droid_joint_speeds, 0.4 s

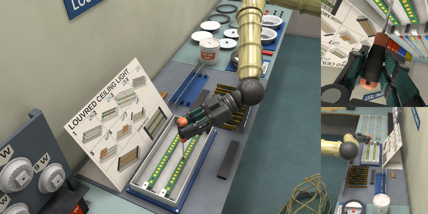R joints 97 25 67 124 9 60 101, 692 159 182, 76 52 -38, -57 82 -1, 32. Torso joints 607. Camera 515 742 812, 31 -69 -66, -94 -34 -8

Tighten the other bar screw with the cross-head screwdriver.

[-0.10, -0.29, 0.12, -0.07, 0.23, 0.87, 0.22, 1.00, 0.000]
